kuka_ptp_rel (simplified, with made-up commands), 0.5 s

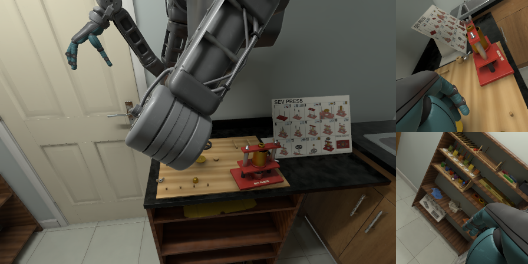R joints 10 11 -9 144 7 -115 16, 412 -206 1342, 0 0 -100, 100 0 0, 96, tips 15 -12 123, 21 106 124, 4 106 125, -13 107 122. L joints 45 22 -105 106 78 -71 -88, 127 14 1028, -1 0 -100, 99 11 -1, 28, tips 15 -25 124, 24 -69 125, 6 -68 125, -10 -41 66. Torso joints 685. Base. Camera 294 580 1465, -29 -81 -51, -94 35 -2

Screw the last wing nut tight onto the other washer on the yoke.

R: PTP_REL {A1 -0.08, A2 0.02, A3 0.02, A4 0.02, A5 0.01, A6 0.05, A7 -0.01}
L: PTP_REL {A1 -8.44, A2 6.13, A3 8.34, A4 -7.97, A5 -6.12, A6 22.07, A7 21.95}
L: GRIP(28.4)
